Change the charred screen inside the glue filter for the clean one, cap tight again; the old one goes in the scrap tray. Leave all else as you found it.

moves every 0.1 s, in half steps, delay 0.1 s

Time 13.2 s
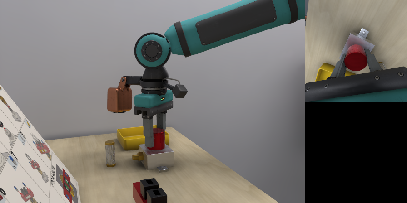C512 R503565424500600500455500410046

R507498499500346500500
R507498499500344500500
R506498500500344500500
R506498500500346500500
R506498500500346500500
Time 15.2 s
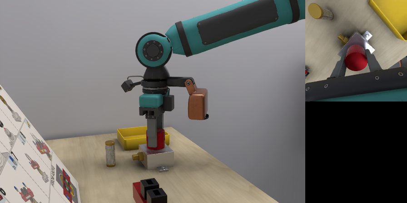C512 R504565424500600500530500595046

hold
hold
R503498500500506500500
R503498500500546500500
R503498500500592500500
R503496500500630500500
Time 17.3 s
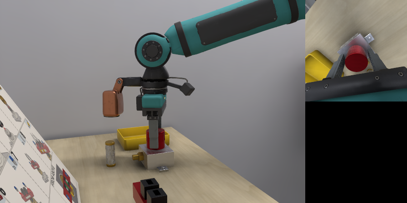C512 R504565424500600500476500403059

R504498499500652500500
R503498500501652499500
R503498500500652500500
R501498499501652499500
R501498499500654500500
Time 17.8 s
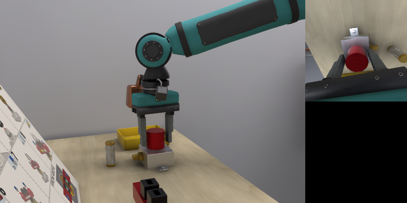C512 R504565424500600500404500471059

R501496499500654500500
R503496500500654500500
R503496500500652500500
R503498500500652500500
R503498500499644499500
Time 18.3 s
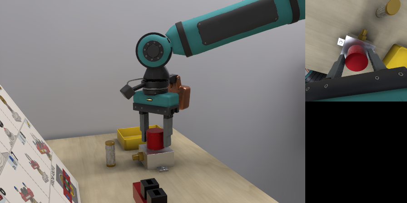C512 R504565424500600500427500569059

R503498500499606499500
hold
R501498501500524500500
R500498500500506500460
R501498499500502500460
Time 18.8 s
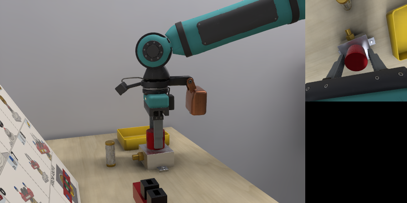C512 R504565424500600500486500599059

R501498499500500500460
R503498500500500500490
R503498500500492500490
R503498500500452500490
R503498500500408500500
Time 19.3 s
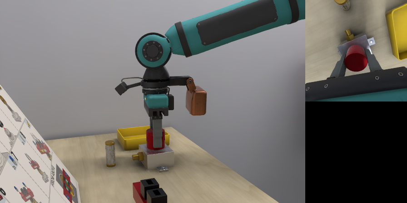C512 R504565424500600500486500599047

R503498500500370500500
R503498500500354500500
R504498499500350500500
R504498499500348500500
R504498499500348500500
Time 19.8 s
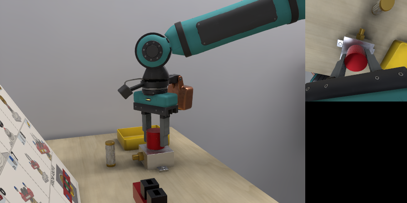C512 R504565424500600500421500561047

R504498499500346500500
R504498499500346500500
R504498499500348500500
R504498499500348500500
R504498499500348500500
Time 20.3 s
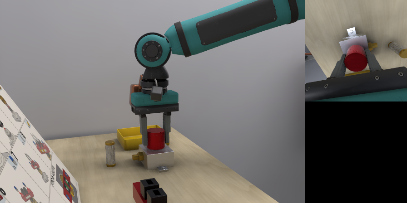C512 R503565424500600500408500462047

R504498499500346500500
R504498499500346500500
R504498499500348500500
R506498500500348500500
R506498500500348500500
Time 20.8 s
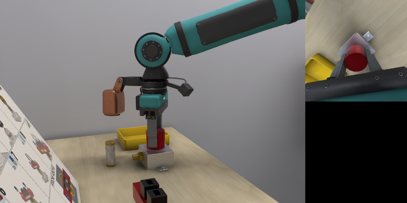C512 R503565424500600500486500401047

R506498500500346500500
R506498500500346500500
R506498500500348500500
R506500500500348500500
R506500500500348500500
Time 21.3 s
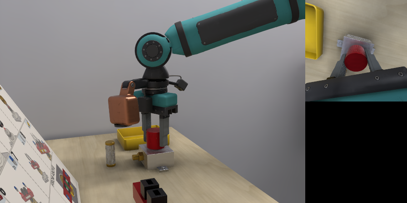C512 R503565424500600500579500438047

R506500500500348500500
R506500500500348500500
R504500502500348500500
R504500502500346500500
R504500502500346500500
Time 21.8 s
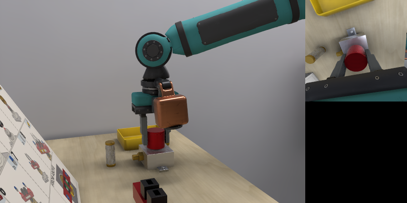C512 R503565424500600500593500536047

R503500500500354500500
R503500500500394500500
R503500500500440500500
R503500500500476500500
hold
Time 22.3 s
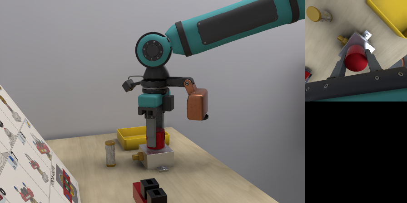C512 R504565424500600500533500594047

hold
hold
hold
R503500500500502500513
hold
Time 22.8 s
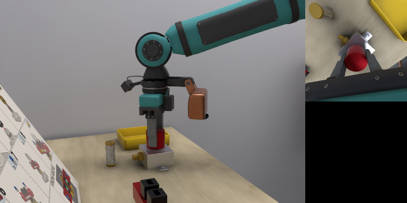C512 R504565424500600500530500596047

hold
hold
R503498500500524500500
R503498500500568500500
R503498500500610500500
R503496500500636500500
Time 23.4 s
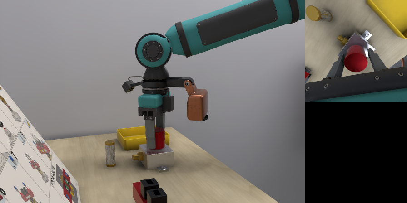C512 R504565424500600500540500592060

R503496500500646500500
R503496500500648500500
R503498500500650500500
R501498499501650501500
R501498499501624501500
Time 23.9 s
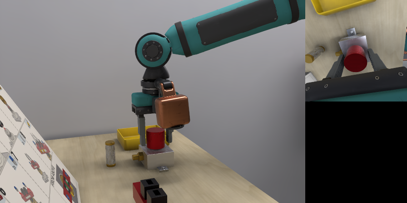C512 R504565424500600500598500520060

R501498499501582501500
hold
R503498500499512501500
R503498500499502501460
R503496500499500501460
